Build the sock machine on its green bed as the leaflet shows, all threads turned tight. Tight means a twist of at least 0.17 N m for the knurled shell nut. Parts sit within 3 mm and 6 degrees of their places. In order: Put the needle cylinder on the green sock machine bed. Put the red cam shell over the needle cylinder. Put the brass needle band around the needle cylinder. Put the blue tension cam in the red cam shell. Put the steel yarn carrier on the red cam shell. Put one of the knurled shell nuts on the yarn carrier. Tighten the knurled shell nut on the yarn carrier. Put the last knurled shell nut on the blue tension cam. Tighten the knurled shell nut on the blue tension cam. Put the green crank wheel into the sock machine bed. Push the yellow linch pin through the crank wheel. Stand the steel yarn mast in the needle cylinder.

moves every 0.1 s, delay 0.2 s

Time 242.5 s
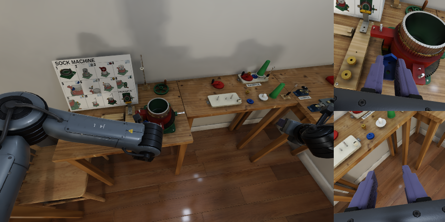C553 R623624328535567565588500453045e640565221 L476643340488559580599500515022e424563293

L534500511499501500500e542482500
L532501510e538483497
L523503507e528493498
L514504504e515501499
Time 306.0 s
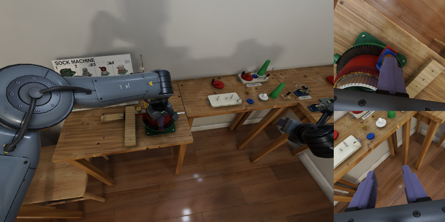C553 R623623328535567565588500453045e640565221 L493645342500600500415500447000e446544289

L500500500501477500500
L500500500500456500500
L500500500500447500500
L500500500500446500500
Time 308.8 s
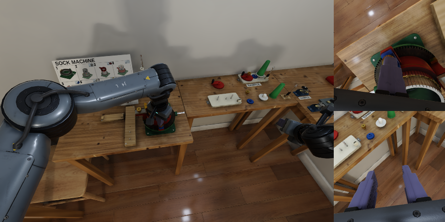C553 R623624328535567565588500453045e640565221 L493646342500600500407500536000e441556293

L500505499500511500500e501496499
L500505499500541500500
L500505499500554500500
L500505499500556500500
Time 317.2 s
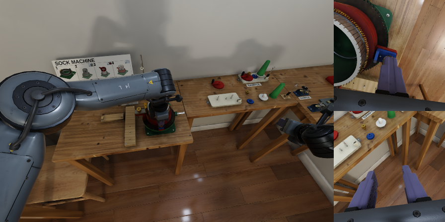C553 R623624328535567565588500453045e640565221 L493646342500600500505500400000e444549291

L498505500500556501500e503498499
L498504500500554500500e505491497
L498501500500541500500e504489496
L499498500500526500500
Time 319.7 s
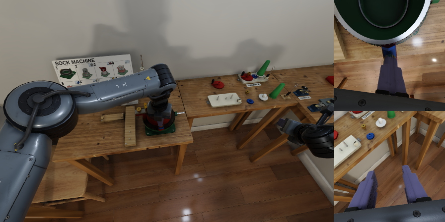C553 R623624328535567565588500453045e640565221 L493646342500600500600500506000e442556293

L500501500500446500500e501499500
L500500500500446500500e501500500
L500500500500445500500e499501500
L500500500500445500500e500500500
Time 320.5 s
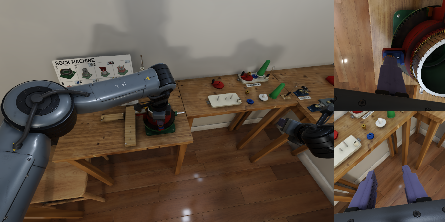C553 R623624328535567565588500453045e640565221 L492645342500600500473500596000e442556293

L500500500500445500500e500501500
L500500500500445500500e501500500
L500500500500448500500e499501500
L500504500500461500500
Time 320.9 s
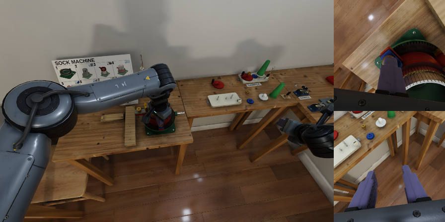C553 R623624328535567565588500453045e640565221 L493646342500600500416500554000e442556293

L500507500500479500500
L500504500500511500500
L500505500500540500500
L500505500500553500500
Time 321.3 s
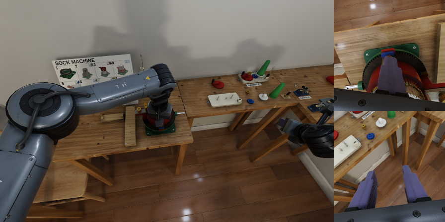C553 R623624328535567565588500453045e640565221 L493646342500600500404500528000e442557293

L500505500500556500500
L500505499500557500500
L500505499500557500500e506488497
L500505499500556500500e507491498
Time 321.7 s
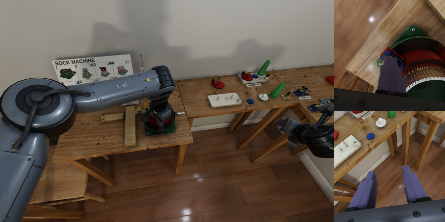C553 R623624328535567565588500453045e640565221 L493646343500600500455500589000e443553292

L500504498500556500500e503496499
L500504498500556500500e501500500
L500505498500556500500e501503501
L499505498500556500500e500502501
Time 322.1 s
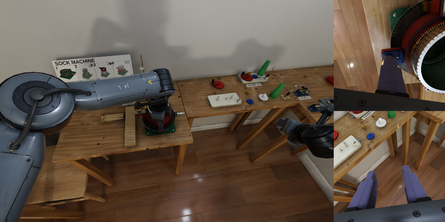C553 R623624328535567565588500453045e640565221 L493646343500600500536500593000e444550291

L499505498500556500500e501502501
L499505498500556500500e501500500
L499504498499556500500e501501500
L498505498500556501500e500503501
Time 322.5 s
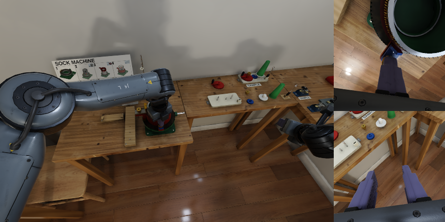C553 R623624328535567565588500453045e640565221 L493646343500600500593500535000e444549291

L498505499500556500500e499503501
L498505499499556500500e500501500
L498505499500556500500e500503501
L498505499500556500500e499503501
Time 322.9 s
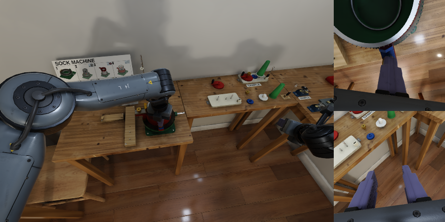C553 R623624328535567565588500453045e640565221 L493647343500600500589500454000e445549291

L498505499500555500500e500503501
L498505499500555501500e501501500
L498505500500556500500e501501500
L498504500500556500500e500501500
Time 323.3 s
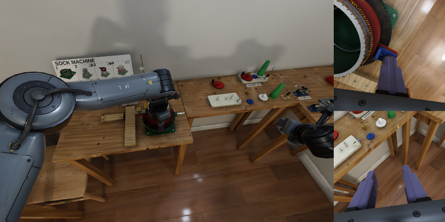C553 R623624328535567565588500453045e640565221 L493647342500600500526500403000e445549291

L498504500500556500500e501500500
L498505500500556500500e504496499
L499504500500554500500e505492497
L499501500500541501500
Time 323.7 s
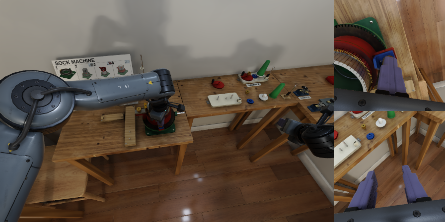C553 R623624328535567565588500453045e640565221 L493647342500600500437500422000e445547291

L499498500500526500500
L499497500500513500500
hold
L500500500500501500500
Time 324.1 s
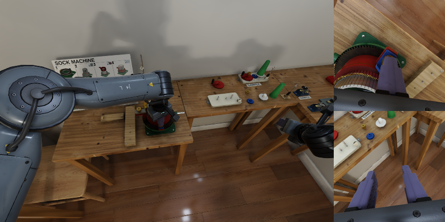C553 R623624328535567565588500453045e640565221 L492646342500600500415500447000e447544289

hold
L500500500500496500500
L500500500500477500500
L500500500500457500500
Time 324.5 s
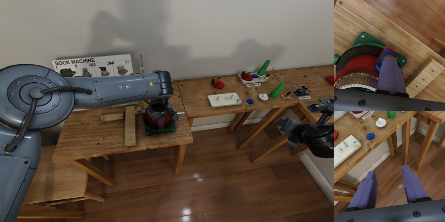C553 R623624328535567565588500453045e640565221 L493646342500600500419500441000e447544289

L500501500500447500500
L500500500500446500500
L500500500500446501500
L500500500500445501500
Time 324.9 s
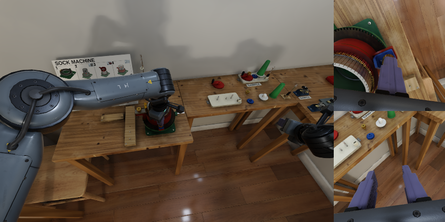C553 R623624328535567565588500453045e640565221 L493646342500600500475500403000e444550291

L501500500501446500500
L500500501501446500500
L500501500500446500500e498505501
L500501500500445500500e500500500
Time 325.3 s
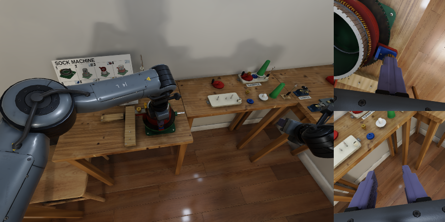C553 R623624328535567565588500453045e640565221 L493646342500600500564500423000e442555293

L500500500500445500500e500500500
L500500500500446500500e500500500
L500500500500446500500e501499500
L500500500500445500500e500500500
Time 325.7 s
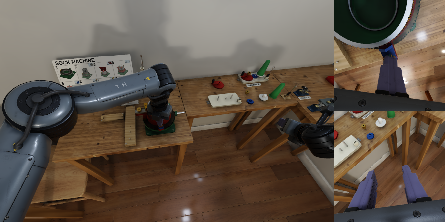C553 R623624328535567565588500453045e640565221 L493646342500600500599500485000e442556293

L500500500500445500500e500500500
L500500500500446500500e501499500
L500500500500446500500e499500500
L500500500500445500500e499500500
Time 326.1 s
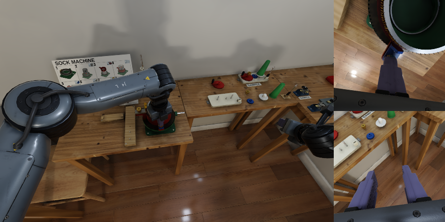C553 R623624328535567565588500453045e640565221 L493646342500600500570500571000e442555293

L500500500500445500500e501500500
L501500500500446500500e501500500
L500500499500446500500e501502501
L500500500500445500500e501499500
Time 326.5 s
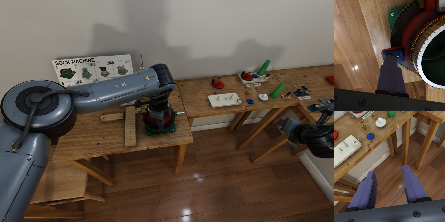C553 R623624328535567565588500453045e640565221 L493646342500600500504500600000e442555293

L500500500500446500500e501500500
L500500500500446500500e500501500
L499500500500445500500e500500500
L500501500500448500500
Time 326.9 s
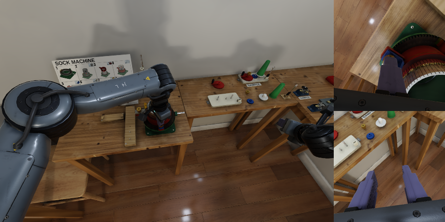C553 R623624328535567565588500453045e640565221 L493646342500600500429500570000e442556293

L500504500500461500500e499506501
L500506500500479500500
L500504500500511500500
L500504500500540500500
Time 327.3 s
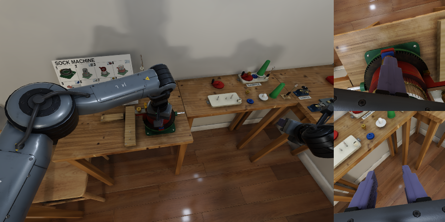C553 R623624328535567565588500453045e640565221 L493647342500600500402500519000e441557293

L500504500500553500500
L500504500500556500500
L500504499500556500500
L500504499500556500500
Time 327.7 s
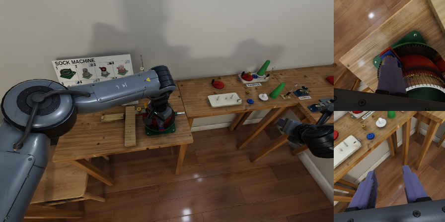C553 R623624328535567565588500453045e640565221 L493647343500600500437500578000e442554292

L500504499500556500500
L500504499500556500500e504496499
L500504498500556500500e502500500
L500504498500556500500e501500500
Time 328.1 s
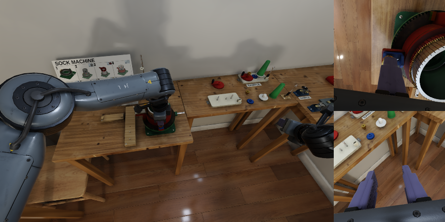C553 R623624328535567565588500453045e640565221 L493647343500600500516500599000e444550291

L499504498500556500500e500502501
L499504498500556500500e500502501
L499504498500556500500e501502501
L499504498500556501500e501501500
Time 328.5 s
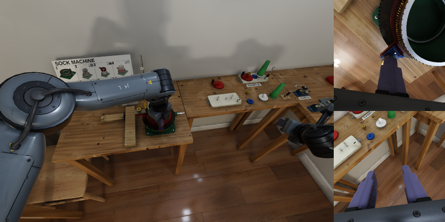C553 R623624328535567565588500453045e640565221 L493647343500600500584500554000e444550291

L498504498500556501500e501500500
L498504499499556500500e499504501
L497504499499556500500e499503501
L499504500500556500500e500501500
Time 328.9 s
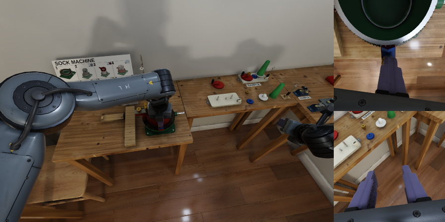C553 R623624328535567565588500453045e640565221 L493647342500600500597500474000e444550291

L500505500500556500500e501501500
L501505499500556500500e501501500
L501504498500556500500e501500500
L500504498500556500500e500503501
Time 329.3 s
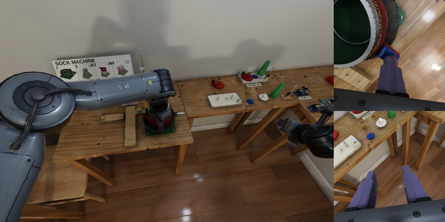C553 R623624328535567565588500453045e640565220 L493647343500600500545500411000e444549291

L499505499500556500500e499506502
L498505500500556500500e501500500
L499505500500555500500e505494498
L500504499500553500500e506492497
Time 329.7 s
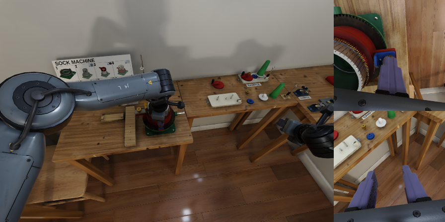C553 R623624328535567565588500453045e640565221 L493647342500600500463500407000e444549291

L500501499500540500500
L500498499500522500500
L500498499500492500500
L500498500500465500528
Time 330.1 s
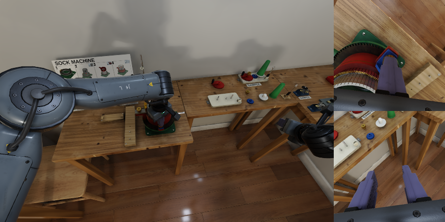C553 R623624328535567565588500453045e640565221 L493646342500600500418500443000e446545290

L500499501500453500500
L500500500500451500500
L500500500500450500500
L499500500500451500500
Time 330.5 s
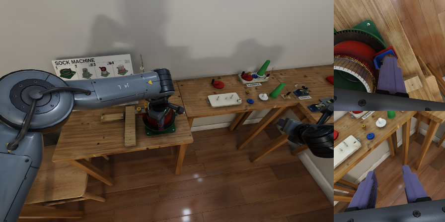C553 R623624328535567565588500453045e640565221 L493646342500600500468500405000e444549291

L500500500500451500500
L501500500500451501500
L500500500500451501500
L500500500500451500500e499504501
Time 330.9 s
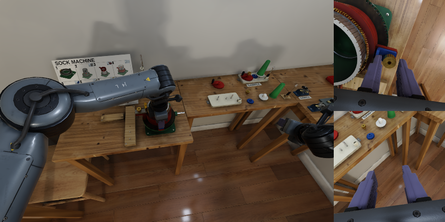C553 R623624328535567565588500453045e640565221 L493646342500600500542500409028e442555293

L499501500500450500500e500499500
L500500500500451500500e500499500
L501500500500451500500e500500500
L500500500500450500500e500500500
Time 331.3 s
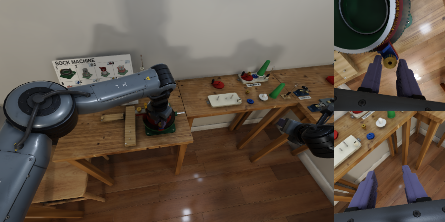C553 R623624328535567565588500453045e640565221 L493646342500600500593500463028e442556293

L500500500500451500500e500499500
L500500500500453500500e500500500
L500504500500464501500e501502500
L500508500500477501500e501503500
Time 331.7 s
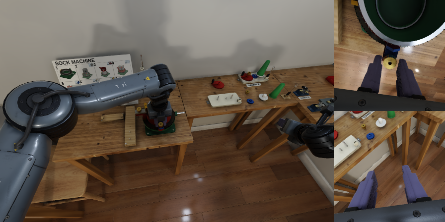C553 R623624328535567565588500453045e640565221 L493646342500600500593500536028e442556293

L500506500500488500500
hold
hold
L500500500500500500472
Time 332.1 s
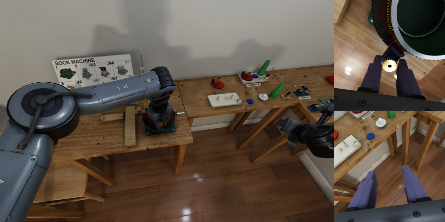C553 R623624328535567565588500453045e640565221 L493648342500600500583500556028e442557293

hold
hold
hold
hold
hold
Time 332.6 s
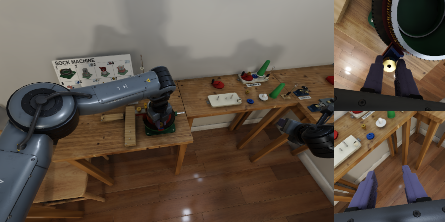C553 R623624328535567565588500453045e640565221 L493648342500600500583500556022e442557293

L500501500500502500500
L500501500500508500500
L500501500500515500500
L500501500500512500500
hold
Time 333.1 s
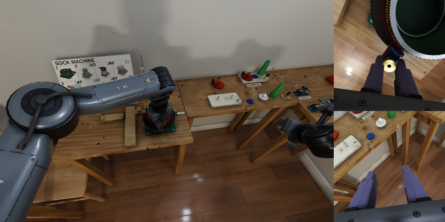C553 R623624328535567565588500453045e640565221 L493648342500600500587500549022e442556293

hold
L500501500500521500500
L500501500500541500500
L500501500500548500500
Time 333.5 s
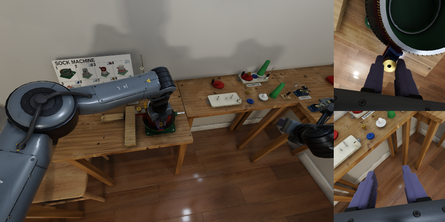C553 R623624328535567565588500453045e640565221 L493648342500600499595500532023e443555293

L500500500500545500500
L500500500500529500500
hold
hold
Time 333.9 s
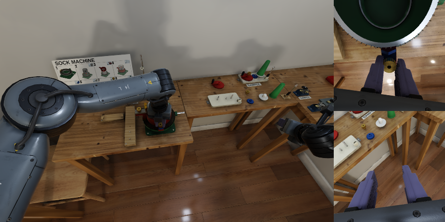C553 R623624328535567565588500453045e640565221 L492648342499600499597500476023e444552292

hold
L500500500501501500510
L501500500501501500505
L501500500500501500500
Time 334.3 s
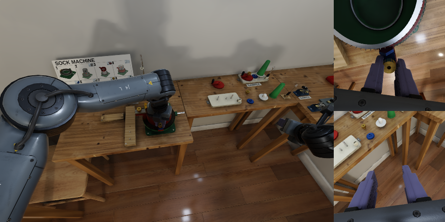C553 R623624328535567565588500453045e640565221 L492648342500600500596500473022e444552292

hold
hold
L499500500
L499500500500489500500
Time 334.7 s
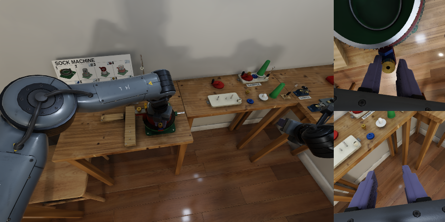C553 R623624328535567565588500453045e640565221 L493648342500600500596500472027e444552292

L500500500500470500500
L500500500500457500500
L500500500500453500500
L500500500500459500500e499508502
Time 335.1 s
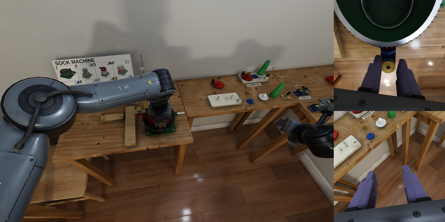C553 R623624328535567565588500453045e640565221 L493648342500600500599500511027e443555293

L500501500500471500500
L500500500500483500500
hold
L501500500500499500500
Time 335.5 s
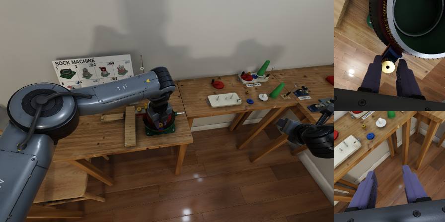C553 R623624328535567565588500453045e640565221 L492649342500600500584500555027e442558293

hold
L500500500500500500472
hold
hold
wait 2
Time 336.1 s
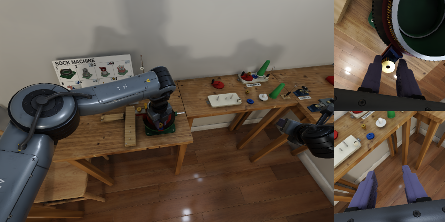C553 R623624328535567565588500453045e640565221 L492649342500600500583501556024e442558293

hold
L501500500500505500500
L501500500500513500500
L500500500500514500500
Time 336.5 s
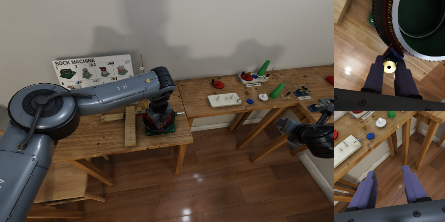C553 R623624328535567565588500453045e640565221 L492649342500600500584501553022e442558293

L500500501
hold
hold
L501500501500521500500
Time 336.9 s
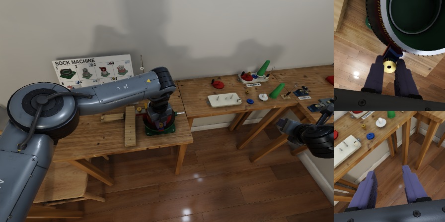C553 R623624328535567565588500453045e640565221 L492649342499600500590501543022e442557293

L501500501500541500500
L501500500500548499500
L500500499500545499500e503486497
L500500499500528500500
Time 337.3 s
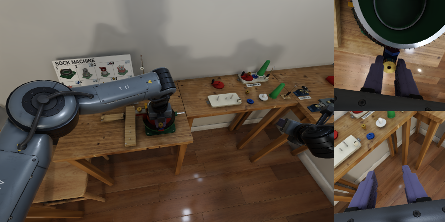C553 R623624328535567565588500453045e640565221 L493649342500600500600500497023e443554293

L500500500500511500500
hold
hold
L499500501500499500500
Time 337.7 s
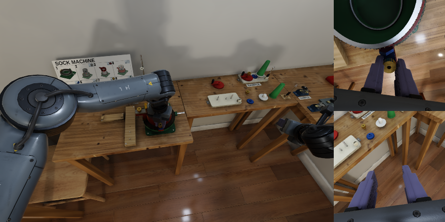C553 R623624328535567565588500453045e640565221 L493649342500600500596500473022e444551292

L499500502500497500500
L499500503
hold
L499500501
hold
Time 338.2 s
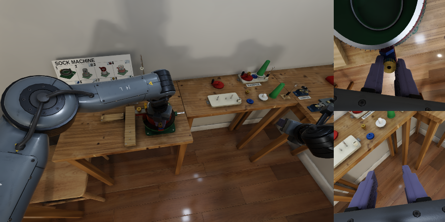C553 R623624328535567565588500453045e640565221 L493649343500600499597500475022e445552292

hold
L499500501501499500510
L499500501501499500505
hold
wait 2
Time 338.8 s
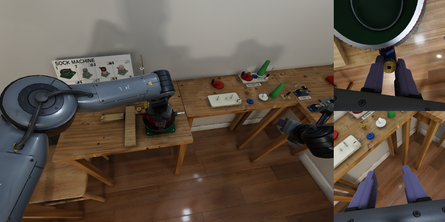C553 R623624328535567565588500453045e640565221 L493649343500600500597500475032e444552292

hold
R501501504500498500500 L500493500501500500500
R501504512501496500500 L499481500504500499500
R502507517501494500500 L493476498509500498507
